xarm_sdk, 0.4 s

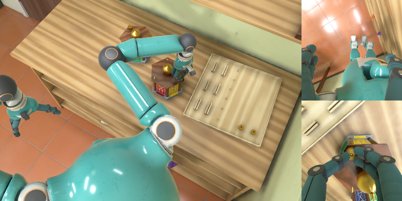R 328 -462 156, 0 4 -100, -4 100 4, 6, tips 0 -12 146, 12 12 147, -12 10 146. L 300 146 376, 0 0 -100, 0 -100 0, 126, tips 0 75 145, 12 -74 147, -12 -74 147. Base. Camera -225 -51 1257, 41 -19 -89, -47 -88 -3
right.set_servo_cartesian([327.6, -462.3, 155.6, 177.7, 0.3, -177.6])
right.set_gripper_position(40)
right.move_thumb(0.0, -12.2, 145.7)
right.move_index(11.5, 11.6, 146.7)
right.move_middle(-11.5, 10.1, 146.3)
left.set_servo_cartesian([300.0, 146.4, 375.7, -180.0, -0.1, 0.0])
left.set_gripper_position(850)
left.move_thumb(0.0, 75.1, 145.4)
left.move_index(11.5, -74.1, 146.5)
left.move_middle(-11.5, -74.1, 146.5)
base.move(0.0, 0.0, 0.0)

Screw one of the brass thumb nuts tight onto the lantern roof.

right.set_servo_cartesian([327.6, -462.0, 150.6, 177.5, 0.0, -232.9])
right.set_gripper_position(46)
right.move_thumb(0.0, -12.2, 144.7)
right.move_index(11.5, 11.6, 147.0)
right.move_middle(-11.5, 13.1, 148.4)
left.set_servo_cartesian([300.5, 146.0, 376.0, -179.9, -0.1, 0.0])
